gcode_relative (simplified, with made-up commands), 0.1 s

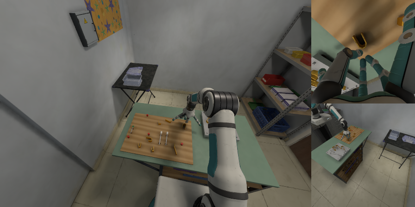R 681 58 909, 0 0 -100, 100 -4 0, 12, tips 0 -14 147, 112 -37 129, 8 11 146, -8 11 146, -113 -37 129. Base. Head 11 44. Camera 24 204 1713, 70 14 -70, 20 -98 0

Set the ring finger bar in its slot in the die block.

G91 G1 X0.0 Y1.2 Z-3.1 A0.3 B0.0 C0.6 S12.3
